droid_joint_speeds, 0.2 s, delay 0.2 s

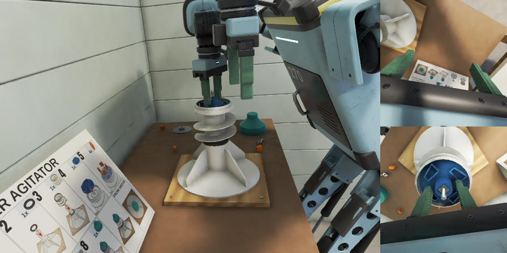R joints 140 17 -105 116 -71 74 -47, 371 -21 278, 0 1 -100, 64 77 0, 46. L joints 11 131 35 131 129 -75 53, 341 265 380, 0 0 -100, 0 100 0, 110. Torso joints 418. Base. Camera 442 800 507, 1 -93 -36, -100 3 -9

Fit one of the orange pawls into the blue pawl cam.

[-0.02, 0.23, 0.06, -0.17, 0.03, 0.21, -0.61, 0.58, 0.00, 0.00, 0.00, 0.00, 0.00, 0.00, 0.00, 0.00, 0.000, 0.000, 0.000, 0.00]
